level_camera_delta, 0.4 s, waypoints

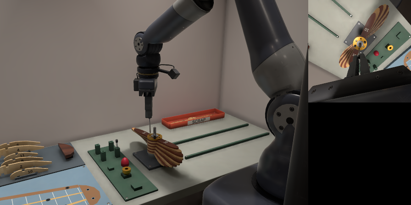R -18 318 885, 0 100 0, -9 0 -100, 7. Base. Camera 476, 0 30 95, 100 0 0

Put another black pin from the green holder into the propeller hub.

R499508500500500500499 B500500500
